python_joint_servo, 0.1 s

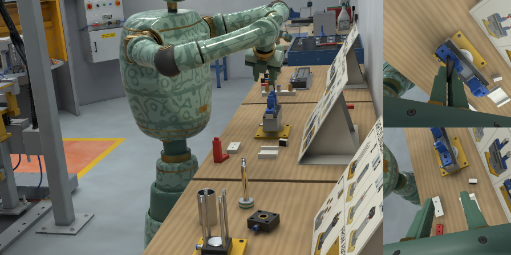R joints 91 44 -73 78 -97 117 85, 493 -192 258, -26 56 -79, 97 15 -21, 42. L joints 106 29 -94 110 133 -107 -16, 409 90 205, 0 1 -100, 75 -66 0, 4. Torso joints 386. Base. Camera 1146 -1762 610, -49 82 -28, 87 49 -9
right.servo_j([1.594, 0.766, -1.281, 1.362, -1.700, 2.049, 1.488])
right.gripper.move(0.042)
left.servo_j([1.845, 0.506, -1.638, 1.922, 2.326, -1.873, -0.281])
left.gripper.move(0.004)
torso.move(0.386)
base.move(0.000, 0.000, 0.000)

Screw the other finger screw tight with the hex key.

left.servo_j([1.927, 0.500, -1.733, 1.918, 2.330, -1.762, 0.126])
left.gripper.move(0.000)
